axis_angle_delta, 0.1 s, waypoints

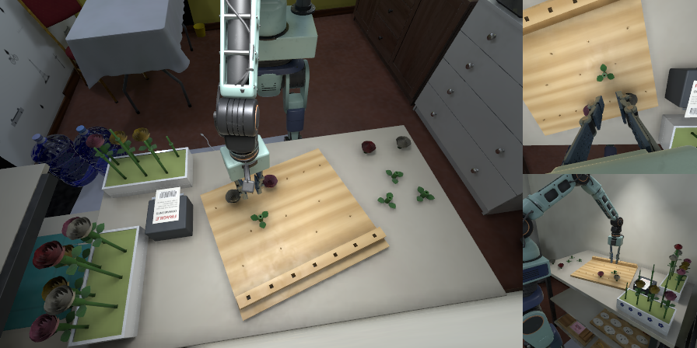R 582 -68 932, -1 0 -100, 36 -93 0, 30. Base. Camera 904 -18 1524, -53 -3 -85, 2 100 -5

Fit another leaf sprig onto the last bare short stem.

position: 3.4 1.8 -4.7; rotation: 0.07 -0.14 0.99 4.3
base: 0.0 0.0 0.0
